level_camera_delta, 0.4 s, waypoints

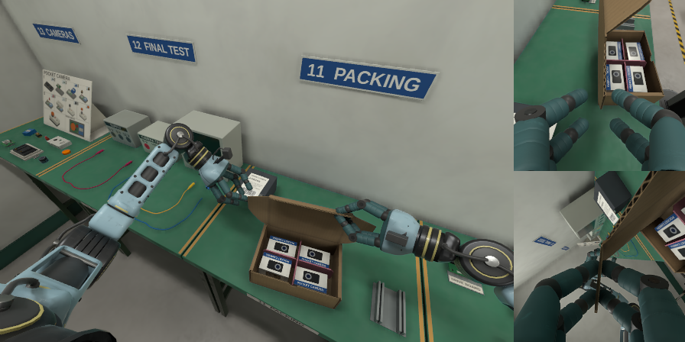R 196 393 291, -74 27 62, -18 81 -56, 0, tips 19 -5 130, 19 7 130, -19 4 131, -19 -9 131. L -43 448 402, 71 67 -24, -30 -1 -95, 24, tips 19 20 131, 19 -20 131, -19 -20 131, -19 20 131. Base. Camera 635, 0 67 74, 100 0 0

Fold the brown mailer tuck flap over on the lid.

R499516496540501487500t500518490i500471481m500473482r500530481 L500500500500500500499t500499500i500500500m500500500r500500499 B500500500
